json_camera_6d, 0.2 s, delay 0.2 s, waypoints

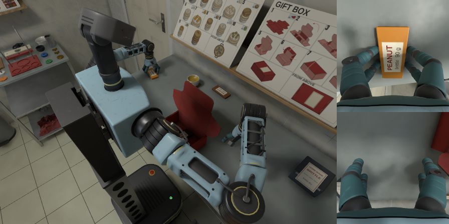R 296 151 822, 6 66 75, -60 -57 56, 112, tips 19 -66 131, 19 66 131, -19 66 131, -19 -67 131. L -122 -289 1455, 6 66 75, -90 36 -24, 53, tips 19 34 131, 19 -35 131, -19 -35 131, -19 35 131. Base. Camera 1703, -6 -66 -75
{"right": {"position": [0.296, 0.151, 0.822], "rotation": [-0.796, 0.484, -0.363, -0.602, -0.573, 0.557], "gripper": 0.112, "thumb": [0.019, -0.066, 0.131], "index": [0.019, 0.066, 0.131], "middle": [-0.019, 0.066, 0.131], "ring": [-0.019, -0.067, 0.131]}, "left": {"position": [-0.122, -0.289, 1.455], "rotation": [0.427, 0.660, -0.618, -0.902, 0.357, -0.242], "gripper": 0.053, "thumb": [0.019, 0.034, 0.131], "index": [0.019, -0.035, 0.131], "middle": [-0.019, -0.035, 0.131], "ring": [-0.019, 0.035, 0.131]}, "base": [0.000, 0.000, 0.000]}

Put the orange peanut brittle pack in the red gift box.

{"right": {"position": [0.296, 0.150, 0.823], "rotation": [-0.797, 0.478, -0.369, -0.601, -0.570, 0.560], "gripper": 0.112, "thumb": [0.019, -0.066, 0.131], "index": [0.019, 0.066, 0.131], "middle": [-0.019, 0.066, 0.131], "ring": [-0.019, -0.066, 0.131]}, "left": {"position": [-0.121, -0.289, 1.456], "rotation": [0.434, 0.657, -0.617, -0.899, 0.359, -0.250], "gripper": 0.046, "thumb": [0.019, 0.031, 0.130], "index": [0.019, -0.030, 0.131], "middle": [-0.019, -0.030, 0.131], "ring": [-0.019, 0.028, 0.131]}, "base": [0.000, 0.000, 0.000]}
